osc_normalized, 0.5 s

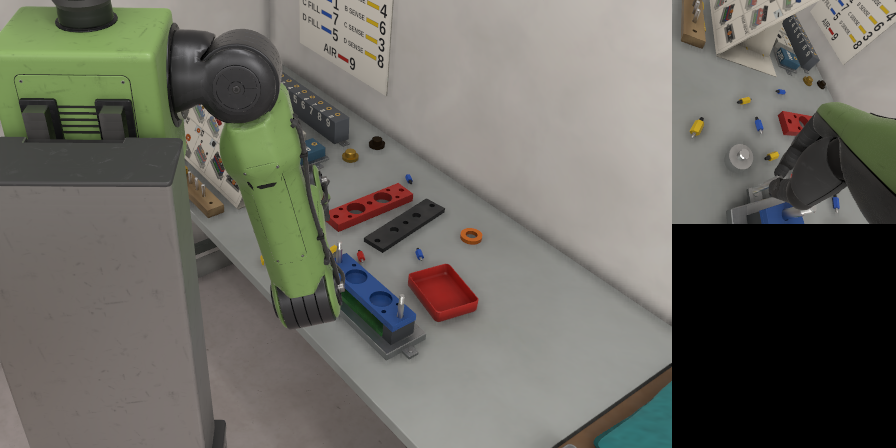R 425 -259 131, 0 -13 -99, 100 -10 1, 0, tips 16 37 124, 17 55 125, 6 45 63, -10 43 56. Base. Camera -802 -259 1085, 80 -3 -60, -2 -100 2

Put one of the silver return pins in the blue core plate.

[0.011, 0.009, 0.002, 0.000, 0.000, 0.000, 1.00, 0.000, 0.000, 0.000, 0.000, 0.000, 0.000, 0.000, 0.000, 0.000, 0.000, 0.000, 0.000, -0.168, 0.005, -0.102]
